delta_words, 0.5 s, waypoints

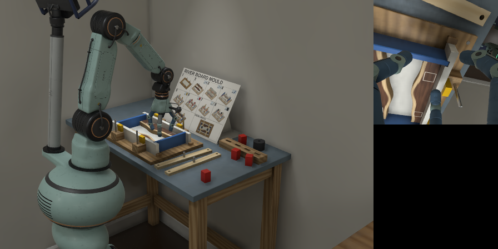R -114 802 1934, -4 100 0, -90 -4 -43, 75, tips 0 -45 147, 39 23 147, -40 23 147. Base. Camera 931, 0 37 93, 100 0 0

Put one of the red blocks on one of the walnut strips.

R right 109 down 26 near 87 cw 43 tipright 1 close 1t500500500i500500500m501499500
